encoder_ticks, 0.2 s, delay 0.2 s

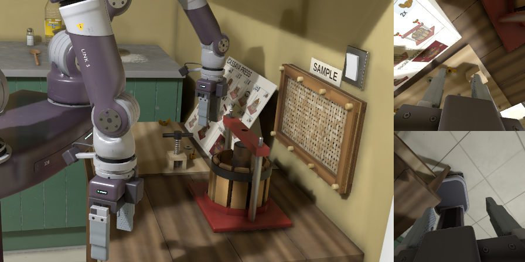R joints -7 -3 51 113 0 19 7, 312 -159 142, 0 0 -100, 0 -100 0, 94. L joints 54 29 27 86 0 39 -71, 307 531 154, 0 -1 -100, -29 -96 1, 48. Torso joints 749. Base. Camera 630 -905 624, -23 92 -33, 96 26 7
1972,2014,2626,3338,2049,2261,2123,94,2665,2378,2358,3023,2051,2488,1236,48,749,0,0,2048

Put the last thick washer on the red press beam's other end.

1972,2015,2626,3338,2047,2261,2125,94,2793,2543,2345,2890,2043,2462,1253,48,749,0,0,2048
